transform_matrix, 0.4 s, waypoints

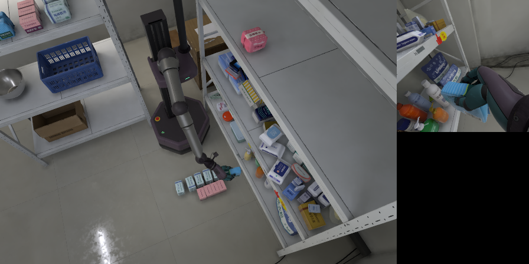R 780 135 655, 9 81 -58, 99 -11 0, 28, tips 16 23 125, 21 65 126, 4 66 126, -13 62 123, -28 62 110. Camera 1296 -212 2365, -46 13 -88, 38 92 -6
matrix: 0.067 0.994 0.090 0.780 0.578 -0.112 0.808 0.135 0.813 -0.002 -0.582 0.655; gripper: 0.028; thumb: 0.016 0.023 0.125; index: 0.021 0.065 0.126; middle: 0.004 0.066 0.126; ring: -0.013 0.062 0.123; little: -0.028 0.062 0.110

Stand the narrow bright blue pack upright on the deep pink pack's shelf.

matrix: 0.067 0.994 0.090 0.780 0.578 -0.112 0.808 0.134 0.813 -0.002 -0.582 0.754; gripper: 0.013; thumb: 0.015 0.028 0.124; index: 0.021 0.064 0.126; middle: 0.004 0.063 0.125; ring: -0.013 0.059 0.122; little: -0.027 0.062 0.109
